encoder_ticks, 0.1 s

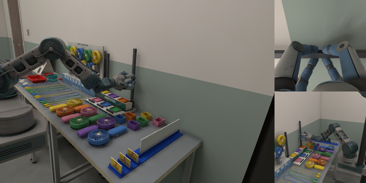R joints -93 122 50 92 -45 -42 -169, 702 23 214, 100 5 0, -3 71 -71, 20, tips 0 -19 156, 20 0 156, 0 20 156, -20 0 156. Torso joints 547. Base. Camera -7 -760 464, 67 68 -30, 73 -68 7
991,3435,2618,3090,1534,1572,128,20,0,-19,156,20,0,156,0,20,156,-20,0,156,547,0,0,2048

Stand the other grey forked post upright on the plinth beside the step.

994,3447,2648,3062,1500,1587,104,6,0,7,140,-18,0,128,0,-20,126,19,0,127,547,0,0,2048
